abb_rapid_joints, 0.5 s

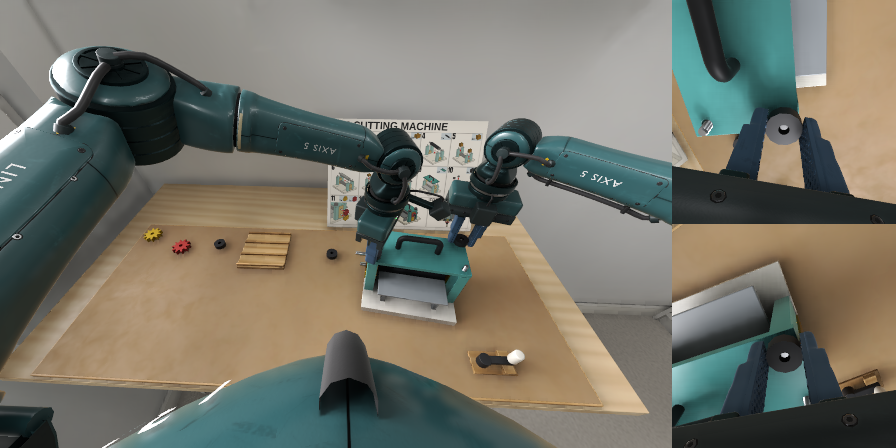R joints 84 52 -86 100 -93 89 -117, 469 -248 150, -1 1 -100, -26 -96 -1, 28. L joints 103 0 -110 85 -75 73 143, 426 -64 152, 1 2 -100, -89 45 0, 28. Torso joints 459. Base. Camera 111 3 539, 71 2 -71, 3 -100 0
T_ROB_R: MoveAbsJ [83.5,51.8,-86.1,100.0,-93.1,89.5,-116.6], vmax, fine, tool0;
T_ROB_R: g_MoveTo 27.6;
T_ROB_L: MoveAbsJ [102.8,0.3,-109.6,84.6,-75.4,73.4,143.1], vmax, fine, tool0;
T_ROB_L: g_MoveTo 28.0;
Set_torso [458.8];
Set_base [0.0,0.0,0.0];

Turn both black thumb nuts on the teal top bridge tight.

T_ROB_R: MoveAbsJ [82.7,52.2,-85.3,100.4,-93.6,89.4,-53.1], vmax, fine, tool0;
T_ROB_R: g_MoveTo 0.0;
T_ROB_L: MoveAbsJ [99.4,1.7,-105.7,85.3,-79.8,76.2,80.8], vmax, fine, tool0;
T_ROB_L: g_MoveTo 0.0;
Set_torso [459.6];
